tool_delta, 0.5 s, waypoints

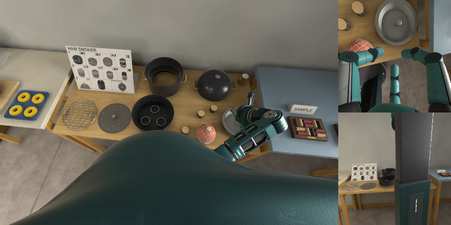R 362 700 307, 26 94 23, 71 -3 -71, 37, tips 0 -33 151, 21 12 149, -21 12 149. Base. Camera 949, 0 89 45, 100 0 0

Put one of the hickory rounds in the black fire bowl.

R454496627500500500521t500495502i512507504m488507504
